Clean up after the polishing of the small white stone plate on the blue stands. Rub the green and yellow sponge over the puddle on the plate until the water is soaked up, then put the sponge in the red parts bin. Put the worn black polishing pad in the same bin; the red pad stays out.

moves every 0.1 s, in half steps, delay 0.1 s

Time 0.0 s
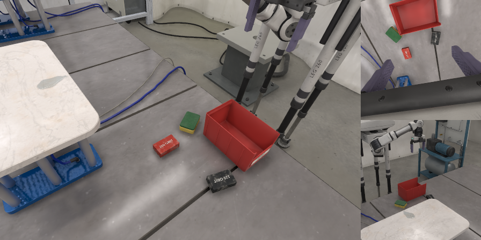C546 R553551373500600500561500421110e533532452

hold
R498504502500504500500
R497510505498508500500
R491520510494518501500
R487532516490530504496
R482546523487542504500
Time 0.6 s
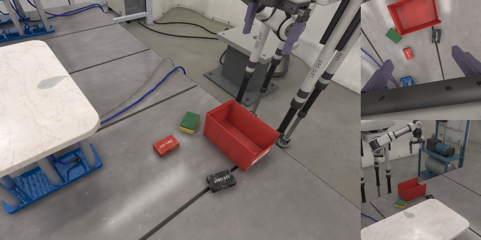C546 R551555375498600497550498414106e531533457

R477558530482552503500
R473566535480560499500
R471568535479562497496
R471570535477562498500
R471570535477562496500
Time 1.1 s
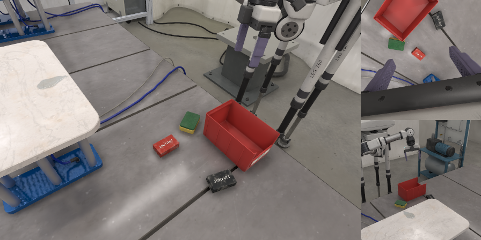C546 R544572384492598481500481402102e528540479

R471570535476562492500
R471568535474562490496
R471568535474562488500
R472568537473560486500
R472568537471558485500
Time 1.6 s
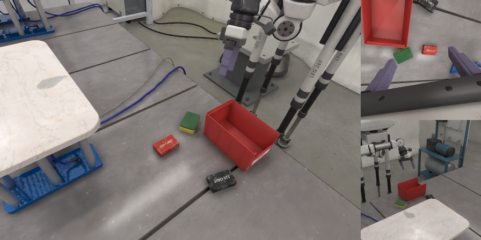C546 R538588392486593467451464420098e530548497

R472568537471558483495
R471568535470558481500
R471570535470556479500
R472570537470554477500
R472568537469554475496
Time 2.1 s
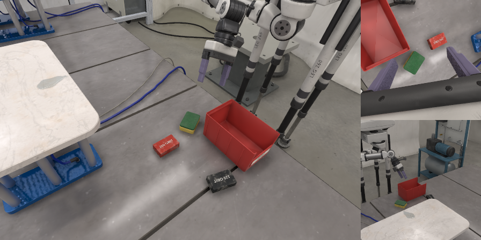C546 R530607402480585451414461467093e537565518

R473572535467552475500
R475580533467548475500
R475586531469544473500
R476592528471542472497
R482588523474536476500
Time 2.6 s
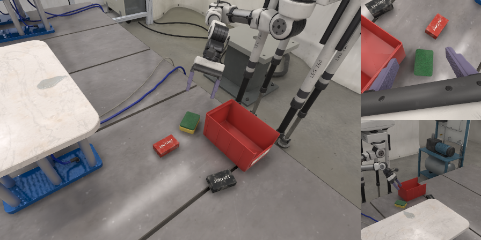C546 R523627410475574438403481517086e552592534

R487578518478528479500
R490558514485520484500
R493538509490514489500
R495520505
R498508502
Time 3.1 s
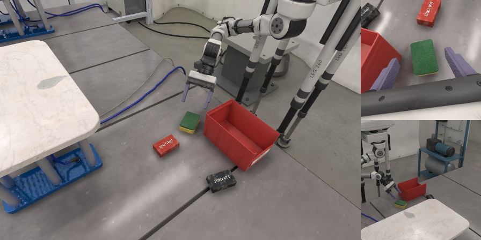C546 R521644414472568432408500538086e569613538

R500502502500500500500
R500500500
hold
R500504498
R499512496
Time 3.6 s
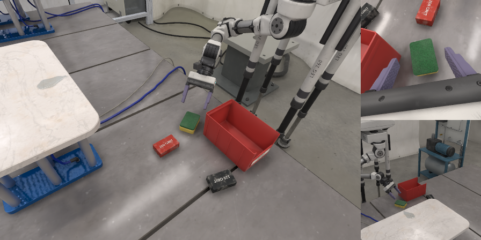C546 R520644414472568432408500538086e569613538

R497526492502500500500
R496542487
R495554483502498500500
R495560481
R493554483
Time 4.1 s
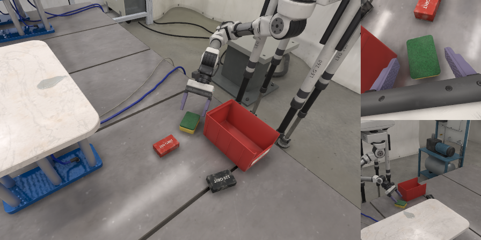C546 R519655411473569433407500537086e568618534

R494542487500500500489
R497528492
R497516496
R500508498
hold
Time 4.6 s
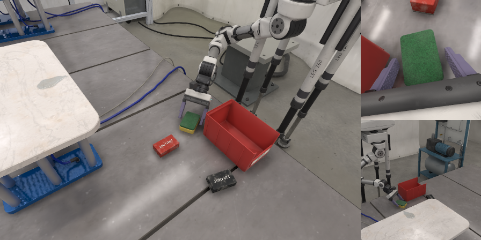C546 R518662408473569433407500537080e568621532

hold
R500500500500500500467
hold
hold
hold
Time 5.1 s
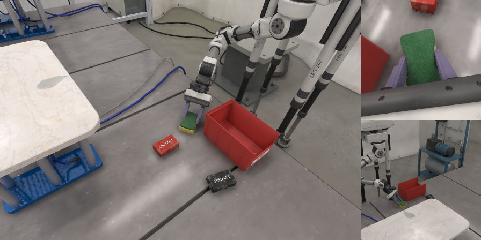C546 R518662408473569433407500537045e568622532

hold
hold
R493494497502502500500
R485484494502504500500
R474468488502506500500
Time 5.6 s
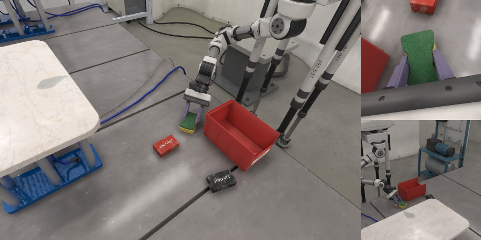C546 R517661408472570434408500539044e566622531

R461454482502508500500
R447436474502512500500
R438424470502514500500
R432416469500516500500
R430414469500516500500
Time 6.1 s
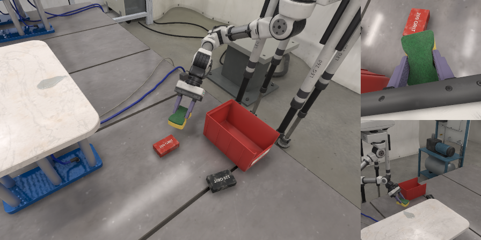C546 R503644401466571438412499548044e552617522

R430412467500516502500
R428410468500516502500
R428412468500516502500
R427412466500516502500
R427414466500518502500
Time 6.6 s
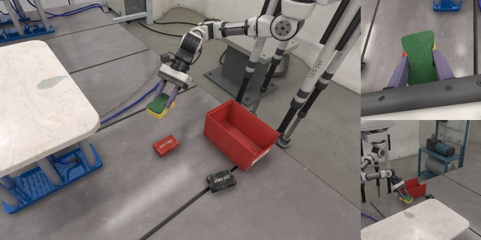C546 R484621393457571444420498560044e535604508

R425416466498520502500
R421418467499524504500
R419420465497526505500
R417424463497528505500
R413426464495530507500
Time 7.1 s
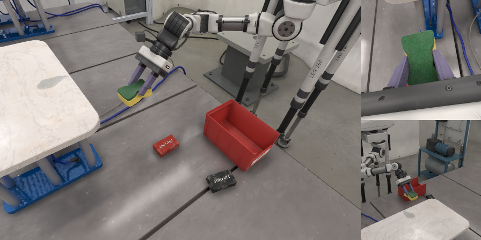C546 R466601384446569453433498574044e526591495

R412428462495530509500
R412432462493530509500
R412444462491528510500
R413458464491526510500
R422476469493520509500
